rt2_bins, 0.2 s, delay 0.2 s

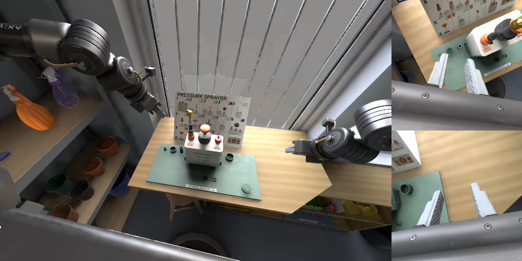R 507 -321 233, 51 1 -86, 2 -100 0, 48. L 522 232 336, 39 -23 -89, -57 -82 -3, 30. Base. Camera 129 14 686, 67 12 -73, 18 -98 0

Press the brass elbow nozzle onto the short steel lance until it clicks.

1 128 128 128 128 128 128 144 128 128 128 128 128 128 186 128 128 128
